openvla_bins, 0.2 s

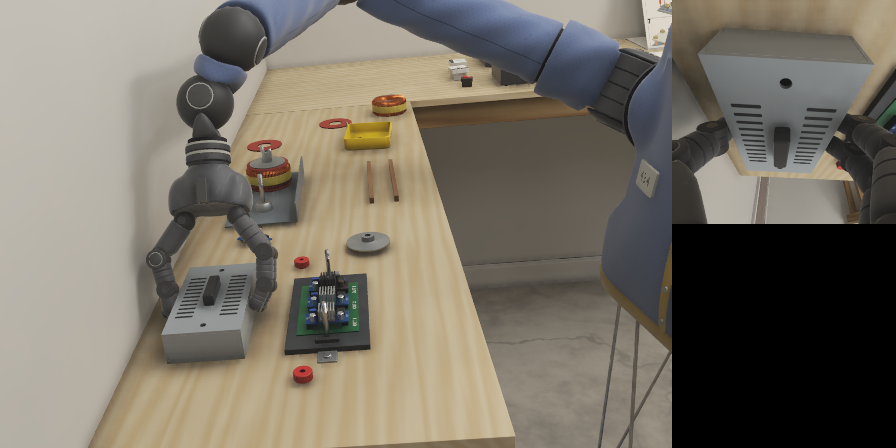R -158 98 960, 7 99 -11, 100 -8 -5, 93, tips 0 -61 177, 15 55 178, -15 55 178. Camera 494, -9 -91 -40

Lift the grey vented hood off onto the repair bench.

128 128 128 128 128 128 166 128 125 128 128 131 128 128 131 128
